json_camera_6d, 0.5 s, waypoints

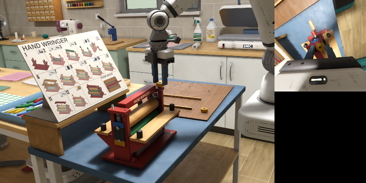R 87 -41 1133, 6 95 31, 63 20 -75, 39. Base. Camera 528, -6 -95 -30
{"arm": {"position": [0.087, -0.041, 1.133], "rotation": [0.771, -0.240, 0.590, 0.634, 0.198, -0.747], "gripper": 0.039}, "base": [0.000, 0.000, 0.000]}

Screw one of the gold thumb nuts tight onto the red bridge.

{"arm": {"position": [0.085, -0.040, 1.133], "rotation": [-0.237, -0.281, 0.930, 0.970, -0.128, 0.208], "gripper": 0.039}, "base": [0.000, 0.000, 0.000]}
